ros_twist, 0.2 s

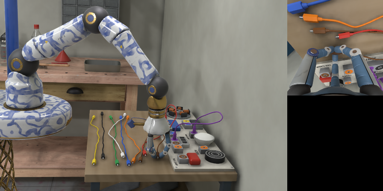R 596 -98 17, 4 5 -100, 44 90 7, 7, tips 0 -10 144, 7 2 143, -15 9 147. Base. Camera 665 -1264 562, -10 96 -27, 99 13 6

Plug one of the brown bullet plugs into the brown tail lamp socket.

twist: {linear: {x: -0.004, y: -0.019, z: -0.011}, angular: {x: -0.16, y: 0.18, z: 0.29}}
gripper: {position: 0.000}
thumb: {thumb_x: 0.000, thumb_y: -0.010, thumb_z: 0.005}
index: {index_x: 0.008, index_y: -0.003, index_z: 0.008}
middle: {middle_x: -0.017, middle_y: 0.013, middle_z: 0.011}
cmd_vel: {linear: {x: 0.000, y: 0.000}, angular: {z: 0.00}}
